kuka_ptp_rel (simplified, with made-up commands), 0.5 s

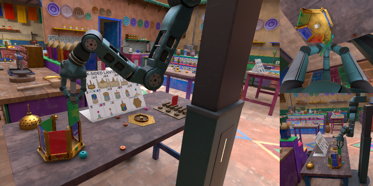R joints -69 14 114 -22 -89 -154, 270 374 237, 5 4 -100, -81 -59 -6, 1, tips 0 -12 152, 6 4 152, -6 3 151. Torso joints 799. Base. Camera -350 598 466, 70 -65 -29, -66 -75 6

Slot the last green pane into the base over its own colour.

PTP_REL {A1 -0.14, A2 -0.89, A3 -1.68, A4 -0.41, A5 2.48, A6 0.85}
GRIP(0.2)
